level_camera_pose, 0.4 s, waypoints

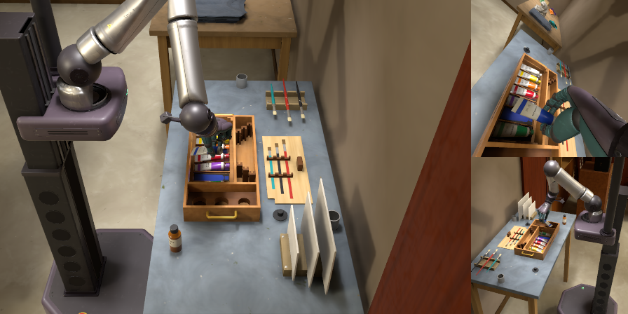R -41 954 1091, 11 99 1, 29 -4 96, 22, tips 15 26 124, 24 64 126, 6 64 125, -10 42 56, -22 42 51. Base. Camera 1108, 1 67 74, 100 -2 0
R490739523511599501529496596022t500500500i500500500m500500500r500500500l500500500 B500500500

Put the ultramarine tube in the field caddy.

R490752529512599502503498600008t502519495i498489497m500493497l501499501
